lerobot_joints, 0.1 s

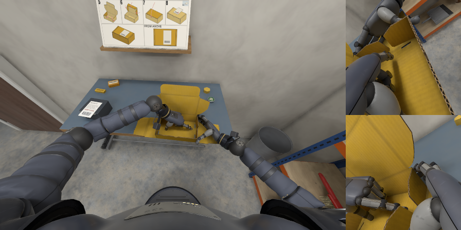R joints -2 44 -29 105 131 -16 -17, 459 -114 890, 9 97 -21, 100 -8 4, 96, tips 15 -37 105, 21 130 107, 4 130 108, -12 131 104, -28 121 88. L joints 52 24 -68 93 74 -64 -33, 465 -18 863, 1 2 -100, 1 100 2, 80, tips 10 8 123, 14 -131 109, 6 -43 72, -10 -41 64, -21 -39 58. Torso joints 728. Base. Head 0 52. Camera 121 0 1433, 62 0 -78, 0 -100 0
{"right_j1.pos": -2.5, "right_j2.pos": 43.7, "right_j3.pos": -29.0, "right_j4.pos": 104.6, "right_j5.pos": 131.4, "right_j6.pos": -15.9, "right_j7.pos": -16.6, "right_grip.pos": 100, "right_thumb_x.pos": 15.3, "right_thumb_y.pos": -36.6, "right_thumb_z.pos": 105.3, "right_index_x.pos": 21.0, "right_index_y.pos": 130.3, "right_index_z.pos": 106.9, "right_middle_x.pos": 3.8, "right_middle_y.pos": 130.1, "right_middle_z.pos": 108.3, "right_ring_x.pos": -12.5, "right_ring_y.pos": 131.1, "right_ring_z.pos": 104.4, "right_little_x.pos": -28.2, "right_little_y.pos": 120.5, "right_little_z.pos": 88.0, "left_j1.pos": 51.6, "left_j2.pos": 24.4, "left_j3.pos": -68.2, "left_j4.pos": 93.4, "left_j5.pos": 74.5, "left_j6.pos": -63.9, "left_j7.pos": -33.4, "left_grip.pos": 83, "left_thumb_x.pos": 10.4, "left_thumb_y.pos": 7.5, "left_thumb_z.pos": 123.3, "left_index_x.pos": 14.3, "left_index_y.pos": -131.0, "left_index_z.pos": 108.7, "left_middle_x.pos": 6.4, "left_middle_y.pos": -43.3, "left_middle_z.pos": 71.6, "left_ring_x.pos": -9.5, "left_ring_y.pos": -40.6, "left_ring_z.pos": 64.2, "left_little_x.pos": -21.4, "left_little_y.pos": -39.4, "left_little_z.pos": 58.0, "t1.pos": 728.0, "forward.pos": 0.0, "left.pos": 0.0, "turn_left.pos": 0.0, "pan.pos": 0.0, "tilt.pos": 51.9}

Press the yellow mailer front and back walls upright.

{"right_j1.pos": -2.6, "right_j2.pos": 42.5, "right_j3.pos": -28.9, "right_j4.pos": 102.5, "right_j5.pos": 132.9, "right_j6.pos": -18.0, "right_j7.pos": -15.6, "right_grip.pos": 100, "right_thumb_x.pos": 16.0, "right_thumb_y.pos": -36.2, "right_thumb_z.pos": 105.5, "right_index_x.pos": 21.0, "right_index_y.pos": 129.5, "right_index_z.pos": 107.5, "right_middle_x.pos": 3.9, "right_middle_y.pos": 130.7, "right_middle_z.pos": 108.6, "right_ring_x.pos": -12.4, "right_ring_y.pos": 131.1, "right_ring_z.pos": 104.5, "right_little_x.pos": -36.1, "right_little_y.pos": 117.1, "right_little_z.pos": 92.3, "left_j1.pos": 52.6, "left_j2.pos": 25.1, "left_j3.pos": -66.9, "left_j4.pos": 92.1, "left_j5.pos": 79.1, "left_j6.pos": -65.6, "left_j7.pos": -38.8, "left_grip.pos": 82, "left_thumb_x.pos": 11.8, "left_thumb_y.pos": 6.0, "left_thumb_z.pos": 122.9, "left_index_x.pos": 14.2, "left_index_y.pos": -131.4, "left_index_z.pos": 108.4, "left_middle_x.pos": 6.4, "left_middle_y.pos": -43.3, "left_middle_z.pos": 71.5, "left_ring_x.pos": -9.6, "left_ring_y.pos": -40.6, "left_ring_z.pos": 63.7, "left_little_x.pos": -20.9, "left_little_y.pos": -39.5, "left_little_z.pos": 57.5, "t1.pos": 726.9, "forward.pos": 0.0, "left.pos": 0.0, "turn_left.pos": 0.0, "pan.pos": 0.1, "tilt.pos": 51.9}
